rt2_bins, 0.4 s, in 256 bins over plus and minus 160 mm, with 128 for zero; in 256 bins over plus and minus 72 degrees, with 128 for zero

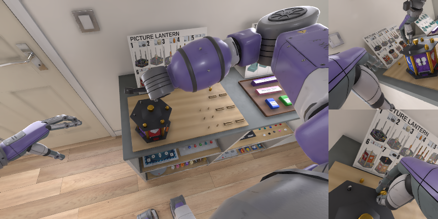R 450 -120 976, 6 1 -100, 92 -38 5, 4, tips 14 38 124, 24 56 125, 6 58 125, -11 43 56. L 366 207 993, 12 -45 -88, -67 62 -40, 96, tips 15 12 123, 21 -106 124, 4 -106 125, -13 -107 122. Base. Head -21 55. Camera 100 -25 1400, 54 -20 -82, -35 -94 0

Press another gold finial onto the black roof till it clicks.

0 128 128 120 128 128 128 255 129 128 129 128 128 128 128 128 128 128 128 128 128 128 128 128 128 128 0 128 128 128 128 128 128 128 128 128 128 128 128 128 128 128 128 128
